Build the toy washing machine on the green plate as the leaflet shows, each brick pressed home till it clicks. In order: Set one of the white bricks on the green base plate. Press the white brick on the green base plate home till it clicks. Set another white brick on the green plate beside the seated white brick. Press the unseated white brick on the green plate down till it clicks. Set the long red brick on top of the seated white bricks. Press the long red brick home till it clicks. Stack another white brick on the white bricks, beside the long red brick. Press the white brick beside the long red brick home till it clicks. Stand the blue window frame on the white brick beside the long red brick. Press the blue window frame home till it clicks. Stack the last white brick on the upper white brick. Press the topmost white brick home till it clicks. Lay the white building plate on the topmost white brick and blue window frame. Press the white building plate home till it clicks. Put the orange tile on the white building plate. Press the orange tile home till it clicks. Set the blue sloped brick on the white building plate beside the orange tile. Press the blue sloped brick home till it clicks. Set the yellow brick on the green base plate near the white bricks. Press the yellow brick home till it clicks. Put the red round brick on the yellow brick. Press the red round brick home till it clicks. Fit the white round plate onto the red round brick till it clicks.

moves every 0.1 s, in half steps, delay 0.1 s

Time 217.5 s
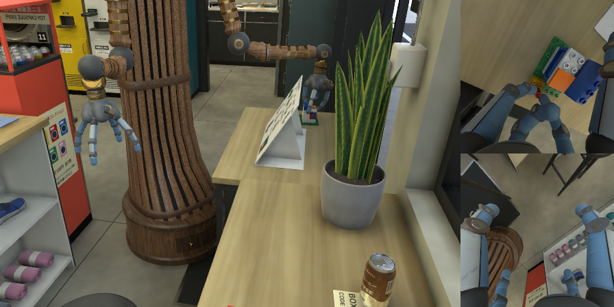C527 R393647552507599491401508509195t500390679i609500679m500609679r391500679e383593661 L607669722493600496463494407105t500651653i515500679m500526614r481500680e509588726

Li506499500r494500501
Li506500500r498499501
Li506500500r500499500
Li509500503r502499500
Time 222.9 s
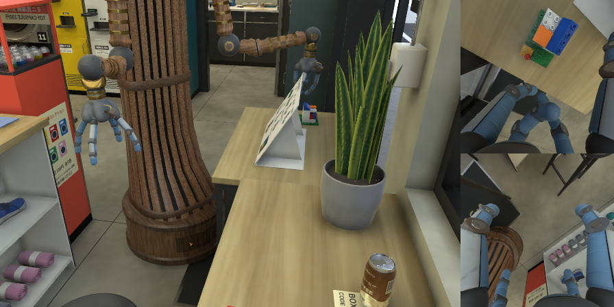C527 R393646552507599491401508509195t500390679i609500679m500609679r391500679e383593661 L594651737494600496463494407105t500651653i513499679m500526614r488500679e495592736

L472488533
hold
L500498500
hold
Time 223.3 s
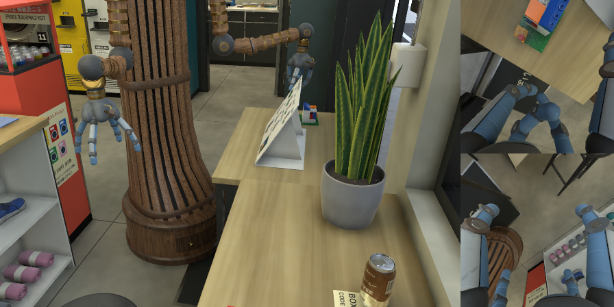C527 R392646552507599491401508509195t500390679i609500679m500609679r391500679e383593661 L588648745493600496463494407105t500651653i513499679m500526614r488500679e490593740

hold
L498498500
L501496496498500500500
L505494493498498498500
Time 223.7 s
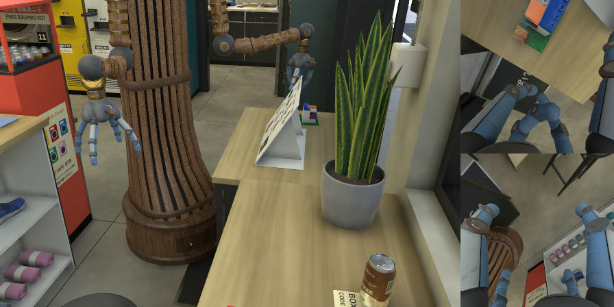C527 R393647552507599491401508509195t500390679i609500679m500609679r391500679e383593661 L588648744493600496463494407105t500651653i513499679m500526614r488500679e491592739

L508492487496496497500
L511488482494496497500
L516486479495496495500
L519482475493494493500
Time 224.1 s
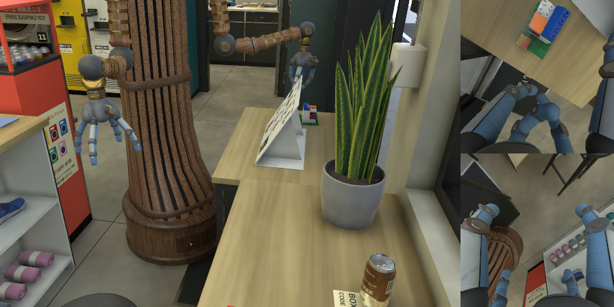C527 R393647552507599491401508509195t500390679i609500679m500609679r391500679e383593661 L591646741495600493465492407105t500651653i513499679m500526614r488500679e492592739

L519478471491492492500
L522474467491492494500
L526472466491492494500
L529468463489490492500e516498499
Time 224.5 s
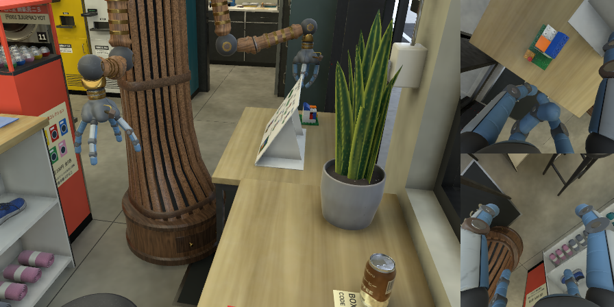C527 R393646552507599491401508509195t500390679i609500679m500609679r391500679e383593661 L596641734500599487470487405105t500651653i513499679m500526614r488500679e494592737

L529464461487490492500e515498505
L534456455485488491500e518496501
L534452455485490491500e519496497
L532452457485490491500e519496497
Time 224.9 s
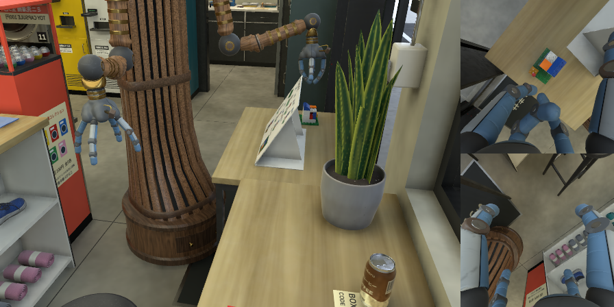C527 R393646552507599491401508509195t500390679i609500679m500609679r391500679e383593661 L604632724508597478477481405105t500651653i513499679m500526614r488500679e498591737

L532448457483488491500e520496500
L532446457483488491500e522496502
L530442459483490493500e524496504
L528440458483490493500e525494507
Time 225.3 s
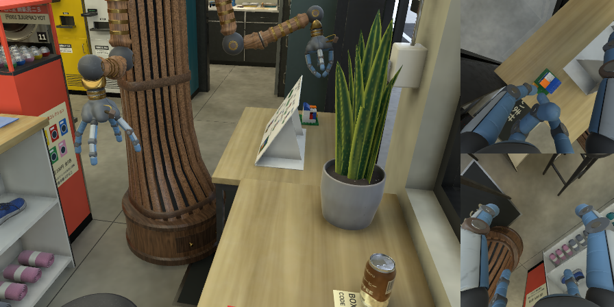C527 R393647552507599491401508509195t500390679i609500679m500609679r391500679e383593661 L612621714516593468484471406105t500651653i513499679m500526614r488500679e502591737

L526440460483490495500e523494508
L523438462483490495500e525494511
L521438465483490495500e524494512
L516438466482492497500e522494514
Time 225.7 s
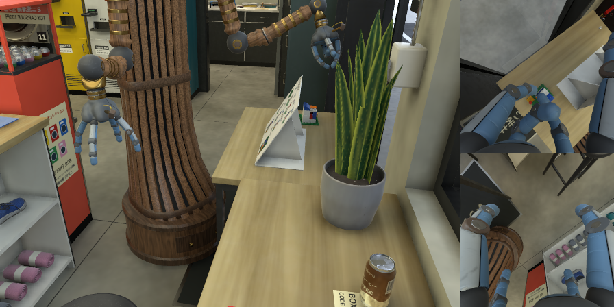C527 R393647552507599491401508509195t500390679i609500679m500609679r391500679e383593661 L618607704523588459490460409105t500651653i513499679m500526614r488500679e507589738

L514440468482492499500e523494516
L510442469482492499500e521494518
L505444472484494499500e519494520
L500448476486494501500e518492522
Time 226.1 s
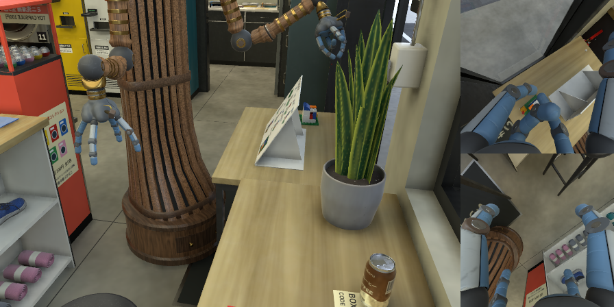C527 R393647552507599491401508509195t500390679i609500679m500609679r391500679e383593661 L621594696527582449496449414105t500651653i513499679m500526614r488500679e512588742

L496452477485494503500e516494523
L494454479485494503500e514494525
L489460480487496504500e514494525
L487464481487498506500e512494524
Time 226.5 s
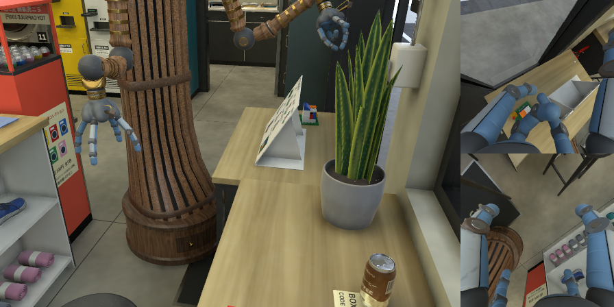C527 R393646552507599491401508509195t500390679i609500679m500609679r391500679e383593661 L621583691527577443501440420105t500651653i513499679m500526614r488500679e516586747

L487466483489496506500e512492524
L484470487491496506500e510492526
L480476488491498506500e508494526
L479478490490498508500e506494523
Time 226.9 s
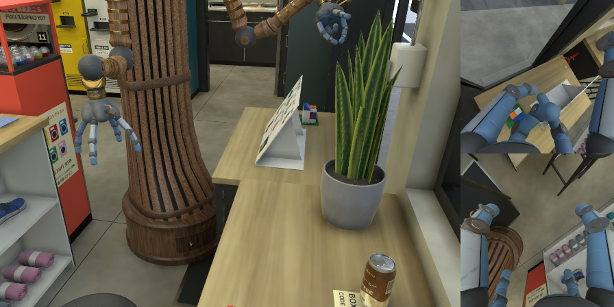C527 R393646552507599491401508509195t500390679i609500679m500609679r391500679e383593661 L618577687526574438506435425105t500651653i513499679m500526614r488500679e518585753

L481482491492498509500e506494521
L481486493493500507500e504494521
L481488493495500507500e504496521
L481488494495498507500e505496519
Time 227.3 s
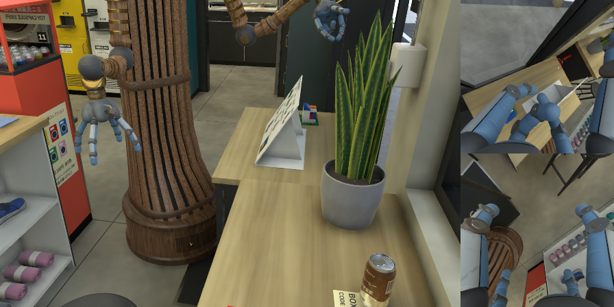C527 R393647552507599491401508509195t500390679i609500679m500609679r391500679e383593661 L614573685522572434511431429105t500651653i513499679m500526614r488500679e519584758

L482490497495498507500e503496517
L484494497497500508500e501496514
L486496498497500506500e502496513
L486496498497500504500e500498510
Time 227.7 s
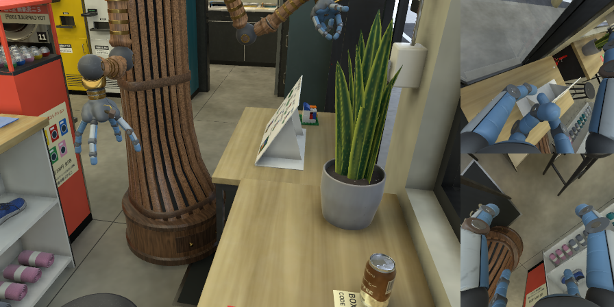C527 R393646552507599491401508509195t500390679i609500679m500609679r391500679e383593661 L611572683519571432516430431105t500651653i513499679m500526614r488500679e519583761

L490496500e503498509
L492496501500500502500e503498505
Le504498503
hold
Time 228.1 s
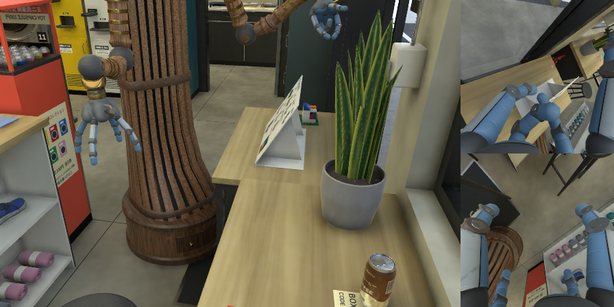C527 R393646552507599491401508509195t500390679i609500679m500609679r391500679e383593661 L609571683518571432518429431105t500651653i513499679m500526614r488500679e519583763

hold
B501499500
B505494500
B510487501
L495498495500500500500 B516479502
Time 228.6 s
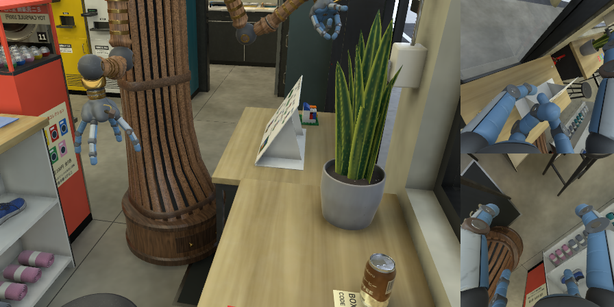C527 R393646551507599491401508509195t500390679i609500679m500609679r391500679e383593660 L609572683518571432518429432105t500651653i513499679m500526614r488500679e519583762

B522472502
L495496493 B528466502
B532460503
B536456504
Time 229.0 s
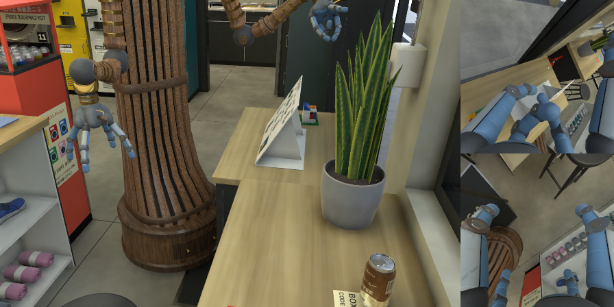C527 R390646536507599491401508508195t500390679i609500679m500609679r391500679e380593645 L606571668518571431518429432105t500651653i513499679m500526614r488500679e515583748

B538453504
B540450504
B541449504
B541449504
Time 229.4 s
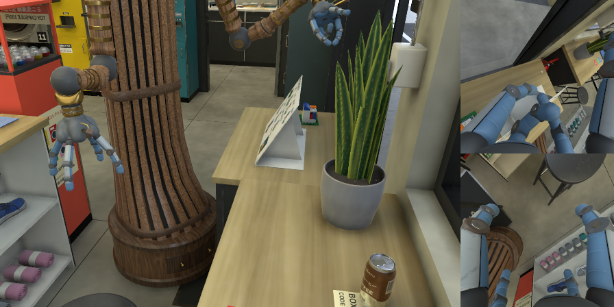C527 R387646509507599491401508507195t500390679i609500679m500609679r391500679e375593618 L601571644519571432519429432105t500651653i513499679m500526614r488500679e509583723

B540449503
B539451503
B537454503
B533459503
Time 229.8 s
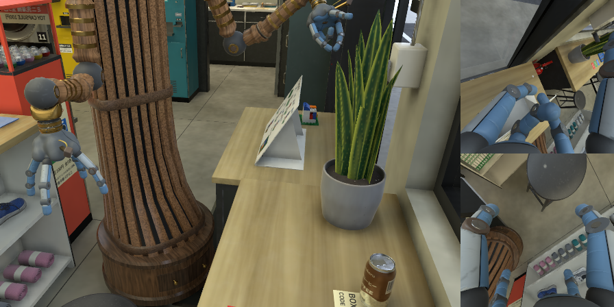C527 R383647480508599491401508506195t500390679i609500679m500609679r391500679e370593589 L596571617520571432520429432105t500651653i513499679m500526614r488500679e503583695

L499500504 B529464503
B524470503
B519476502
B513484501
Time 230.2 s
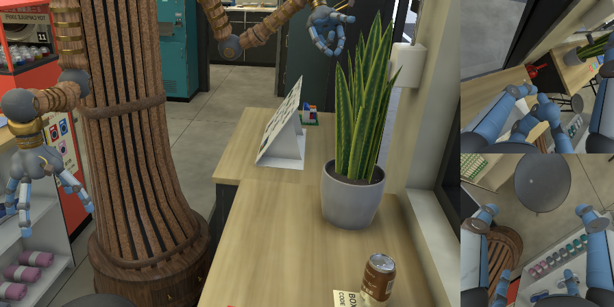C527 R381647459508599491400508505195t500390679i609500679m500609679r391500679e367593568 L592571598520571433520429432105t500651653i513499679m500526614r488500679e499583675

B507491501
hold
hold
hold
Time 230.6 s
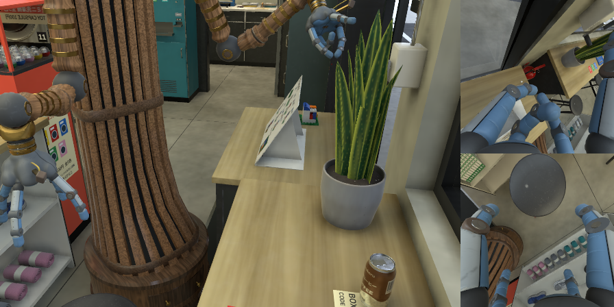C527 R380647453508599492400508505195t500390679i609500679m500609679r391500679e366593562 L591571593521571433520429432105t500651653i513499679m500526614r488500679e497583669

hold
hold
hold
hold
